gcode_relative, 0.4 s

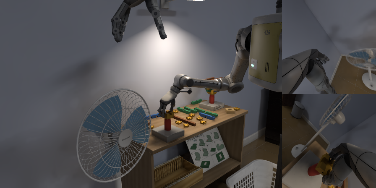R 475 -415 145, 12 -16 -98, 80 61 -1, 51, tips 13 17 134, 26 83 135, 7 83 135, -11 47 60. L 599 269 630, 0 0 -100, -100 0 0, 104, tips 9 10 133, 25 -112 135, 6 -113 135, -11 -113 131. Base. Camera 585 893 629, 3 -97 -26, -100 -2 -5

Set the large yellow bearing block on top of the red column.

T1 G91 G1 X-0.4 Y0.3 Z-0.6 A0.0 B0.0 C0.0 S55.1
T1 M100 (thumb) -0.4 -25.3 4.1
T1 M100 (index) 1.3 13.0 2.0
T1 M100 (middle) 1.3 13.2 3.5
